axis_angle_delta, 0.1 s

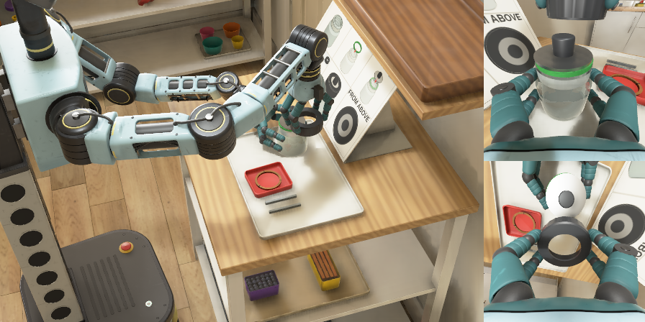R 598 -246 148, 0 0 -100, 99 17 0, 63, tips 19 -39 130, 19 40 131, -19 40 131, -19 -40 131. L 586 -179 48, 37 -90 -21, -92 -38 0, 66, tips 19 40 131, 19 -42 131, -19 -45 131, -19 43 131. Camera -4 -1359 1222, 26 67 -69, 92 -40 -5

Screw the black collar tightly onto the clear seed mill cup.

right position: -0.6 5.2 0.0; rotation: 0.03 0.03 1.00 7.4; gripper: 4.9; thumb: -0.1 3.5 -1.0; index: 0.0 -5.2 -2.1; middle: 0.0 -5.2 -2.1; ring: 0.0 5.2 -2.1
left position: 0.0 0.0 -0.1; rotation: -0.96 0.29 -0.03 0.1; gripper: 5.1; thumb: -0.1 -3.4 -0.7; index: 0.8 4.9 -1.9; middle: 0.8 5.6 -1.9; ring: 0.8 -5.1 -1.9
